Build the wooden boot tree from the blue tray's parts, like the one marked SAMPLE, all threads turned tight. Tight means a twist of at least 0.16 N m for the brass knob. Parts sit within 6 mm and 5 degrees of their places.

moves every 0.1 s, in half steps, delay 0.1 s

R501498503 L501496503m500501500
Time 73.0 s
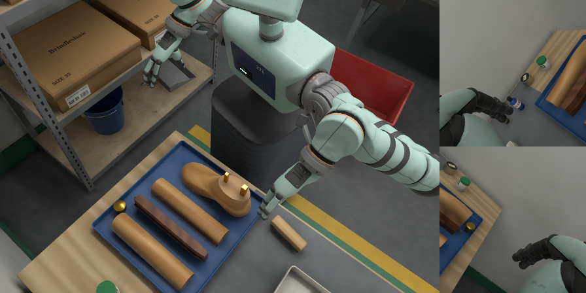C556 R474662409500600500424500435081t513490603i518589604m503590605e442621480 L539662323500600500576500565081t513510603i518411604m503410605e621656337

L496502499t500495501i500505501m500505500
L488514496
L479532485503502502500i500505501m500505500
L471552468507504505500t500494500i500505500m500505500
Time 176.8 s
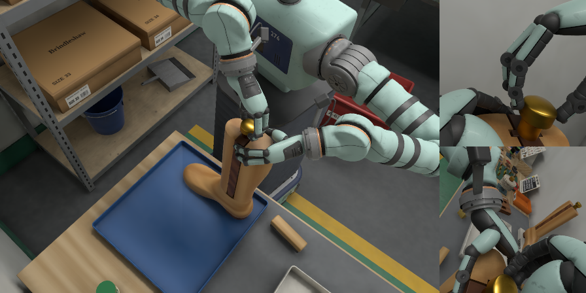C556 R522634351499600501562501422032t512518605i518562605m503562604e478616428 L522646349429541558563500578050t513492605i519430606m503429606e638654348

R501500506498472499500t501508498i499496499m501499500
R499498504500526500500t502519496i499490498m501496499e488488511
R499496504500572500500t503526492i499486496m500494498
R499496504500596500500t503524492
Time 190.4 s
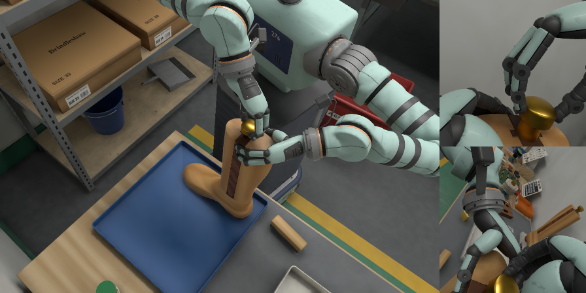C556 R522635351500600500541500409025t509521604i519558605m504559605e476608434 L522646349429540558563500577050t513492604i517430605m504429605e638654348

R499496504500540500500
R498496503499538502500t510528489i498483494
R498496503499524502500
R498496503t514528489m500489496
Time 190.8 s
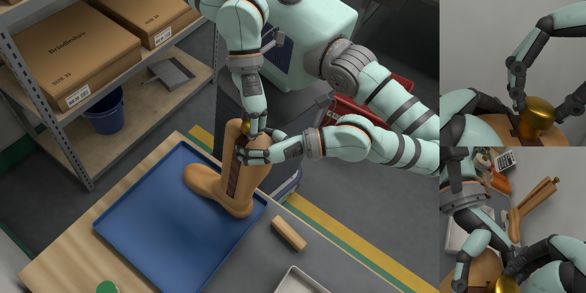C556 R522635351500600500517500401024t505522604i519557605m504559605e478603435 L522646349429540558564500577050t513492604i518430605m504429605e638653348

hold
hold
R498496503500518500500t515529489i497483494e518482503
R499496502500536500500
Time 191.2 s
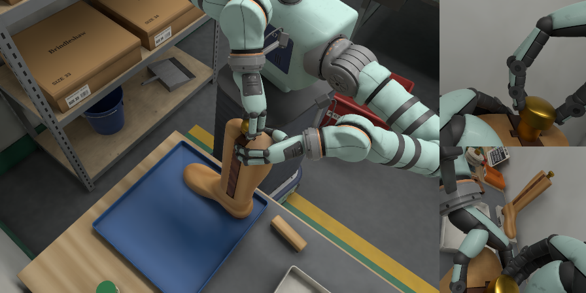C556 R522635351500600500512500401024t507522604i520558605m504559605e480600436 L522646349430540558564500577050t512492604i518430605m504429605e638654348

R501496503500540500500
R501496503500538500500t516529488i498482494
R502498504500524500500i498481494m500492498
R504498505
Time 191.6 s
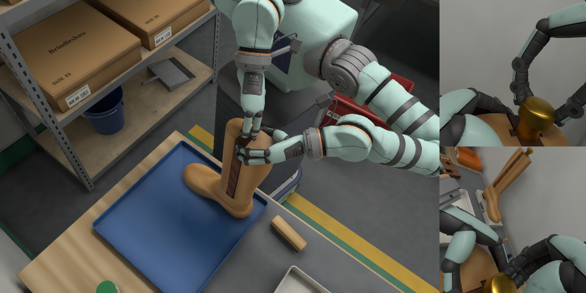C556 R522635350500600499485500401022t508522604i518558605m504555604e485595437 L523646349430540558564500577050t512492604i517430605m504429605e638654348

Rt515529488m500495498
hold
R505498503500504500500
R505496503500522500500
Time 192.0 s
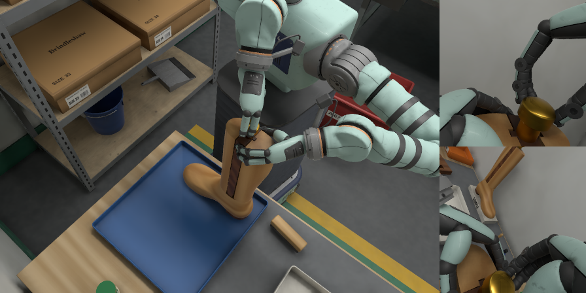C556 R521635351500600499483499401022t509522604i518559605m503555604e486595438 L523646349430541558564500577050t512492604i517430605m504429605e638654348

R507496505501538498500
R508496503501530498500t515527488i500479493m500498500
hold
Rt514525489i500480493m500498499
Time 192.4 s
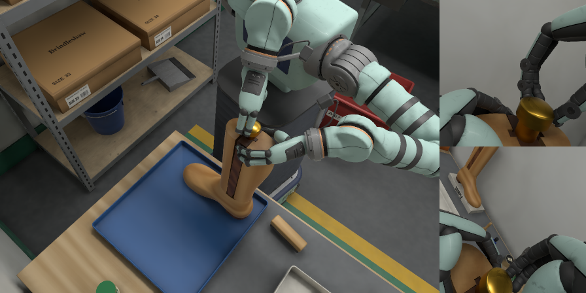C556 R521634351500600499464500407018t511525603i517559605m504551603e491592438 L523646349429540558563500577050t511492604i517430605m503430605e638654348

hold
R499496504500500500500
hold
hold
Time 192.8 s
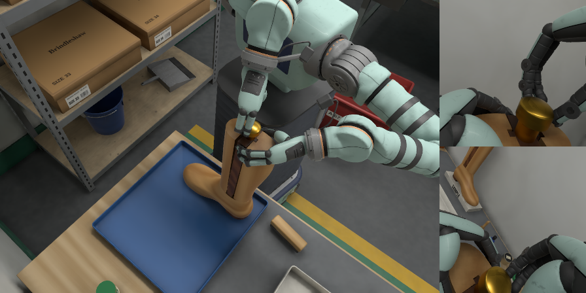C556 R520634351500600499463499407016t513525604i517558605m504550602e491592438 L523646349429541558563500577050t511492604i517430605m503430605e638654348

hold
Rt510520492i500483495
Rt504509497i500493498 Lt505461489i500524495m500515497
Rt500499500i500501500
Rm500501500
Rt502499500i500502500m500503500
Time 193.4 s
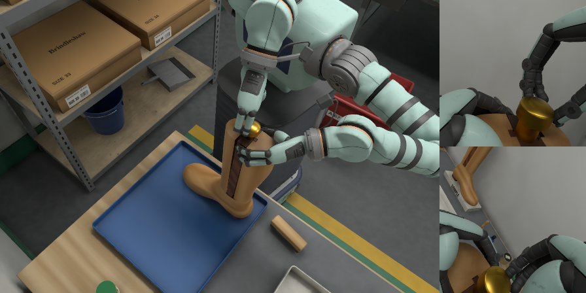C556 R520634351500600499463499407019t511523604i517559605m504550602e491592438 L523646349429541558563500577050t512492604i518430605m503430605e638654348

Rt503499500i500502500m500503500
Rt503497500i500504500m500505501
Rt503492500i500507500m500511502
Rt502492500i500505500m500513503
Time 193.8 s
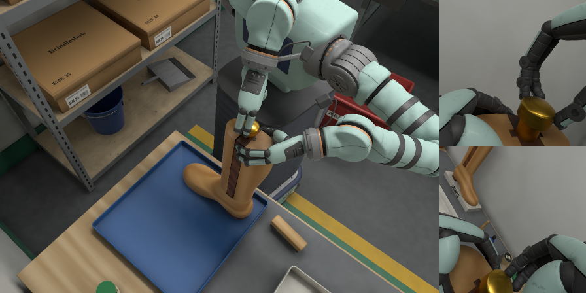C556 R521634351500600499463499407027t512519604i517563605m503554602e491592438 L523646349429541558563500578050t512492604i518430605m503430605e638654348

Ri501502500
Rt500499500i501498500m500503501
hold
Ri500498500
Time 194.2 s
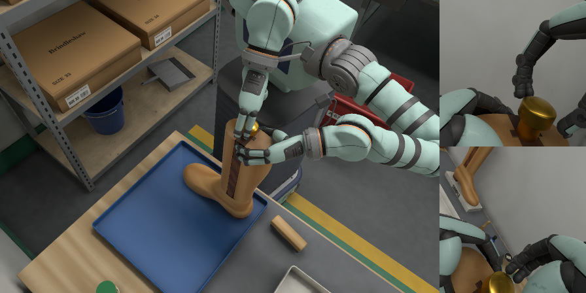C556 R521634351500600500463500407039t513514604i518565605m503565605e491592438 L522646349429540558563500578050t512492604i518430605m503430605e638654348

hold
hold
R508498503500494500500
R513498502500482500500t500506500i500496500m500498500
R509498504500456500500t499501500i500498500
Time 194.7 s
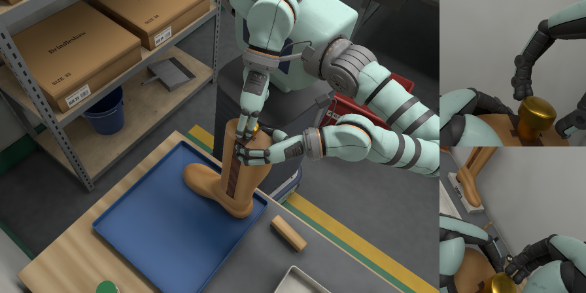C556 R523634350500600500469500405037t513515604i518564605m503564605e490593437 L523646349429540558563500578050t512492604i518430605m503430605e638654348

R502498504500434500500t500506500i500496500m500498500
R498498503500424500500t499499500i500501500m500500501
R498498503501422498500
R501498503501420498500
